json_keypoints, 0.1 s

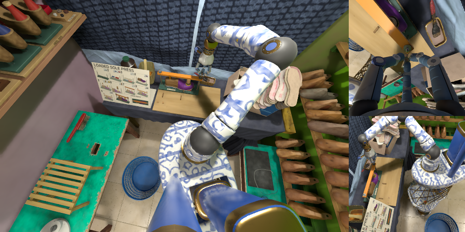R 519 -200 972, -1 0 -100, -10 -100 0, 13, tips 0 -15 147, 12 8 146, -12 8 146. Base. Head -15 66. Camera -2 135 1571, 39 -10 -91, -26 -97 0
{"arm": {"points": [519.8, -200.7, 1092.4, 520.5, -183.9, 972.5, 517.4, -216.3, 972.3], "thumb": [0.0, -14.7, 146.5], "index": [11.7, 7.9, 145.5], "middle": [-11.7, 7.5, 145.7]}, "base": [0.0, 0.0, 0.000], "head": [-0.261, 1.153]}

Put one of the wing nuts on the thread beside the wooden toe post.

{"arm": {"points": [523.4, -200.0, 1093.8, 524.1, -190.0, 973.8, 522.1, -209.9, 973.8], "thumb": [0.0, -7.1, 143.2], "index": [4.8, 2.7, 141.8], "middle": [-5.7, 1.6, 141.7]}, "base": [-0.1, 0.0, 0.000], "head": [-0.261, 1.151]}
